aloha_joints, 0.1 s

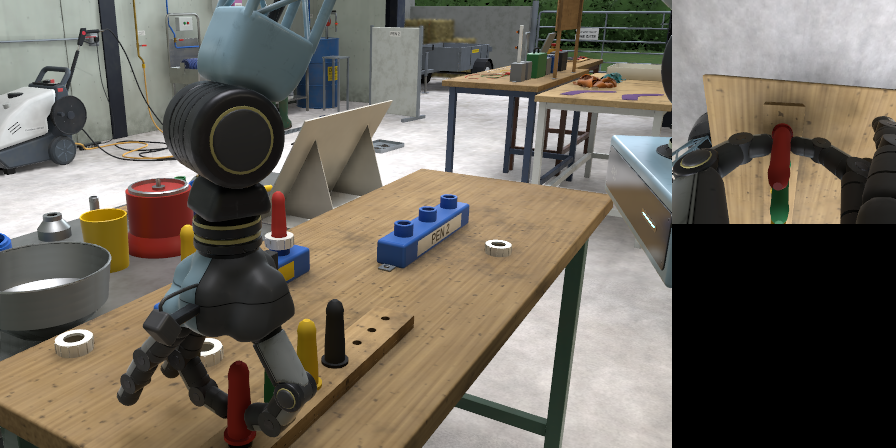R joints -26 40 9 113 -12 27 62, 560 331 49, 0 1 -100, 95 -31 0, 18, tips 0 -25 157, 30 116 164, 0 17 159, -30 116 164. Torso joints 565. Base. Camera 349 837 425, 21 -93 -31, -98 -22 0
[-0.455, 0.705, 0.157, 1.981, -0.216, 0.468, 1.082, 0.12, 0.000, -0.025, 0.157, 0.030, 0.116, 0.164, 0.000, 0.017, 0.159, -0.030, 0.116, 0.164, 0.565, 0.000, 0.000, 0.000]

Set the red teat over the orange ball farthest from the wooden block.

[-0.447, 0.662, 0.169, 1.985, -0.204, 0.507, 1.073, 0.01, 0.000, -0.018, 0.155, 0.030, 0.108, 0.169, 0.000, 0.009, 0.157, -0.030, 0.108, 0.169, 0.565, 0.000, 0.000, 0.000]
